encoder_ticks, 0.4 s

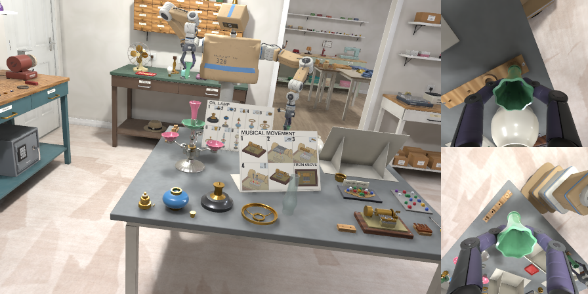R joints 149 38 -121 125 -73 41 40, 303 -276 433, 0 -1 -100, -64 77 0, 23, tips 0 -19 145, 0 21 146. L joints 83 55 -118 90 -55 -4 98, 350 420 89, -1 0 -100, -89 46 0, 22, tips 0 19 145, 0 -20 146. Torso joints 587. Base. Camera 2530 -67 766, -93 2 -36, -1 99 10
3740,2485,669,3465,1221,2510,2507,23,0,-19,145,0,21,146,2987,2668,700,3074,1420,1997,3159,22,0,19,145,0,-20,146,587,0,0,2048

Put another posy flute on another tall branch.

3740,2485,669,3465,1220,2511,2506,8,0,-6,140,0,-3,137,3021,2687,712,3108,1380,2000,3171,7,0,4,139,0,4,137,587,0,0,2048
